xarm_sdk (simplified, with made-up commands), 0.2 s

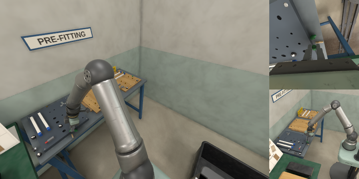R 546 68 29, 9 36 -93, -98 21 -1, 14. Base. Camera -14 84 673, 49 -60 -63, -78 -63 0
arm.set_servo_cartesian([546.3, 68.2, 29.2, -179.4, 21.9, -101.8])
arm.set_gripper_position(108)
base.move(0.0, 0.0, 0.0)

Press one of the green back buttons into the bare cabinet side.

arm.set_servo_cartesian([574.0, 29.5, 36.0, -178.8, 6.5, -101.5])
arm.set_gripper_position(3)
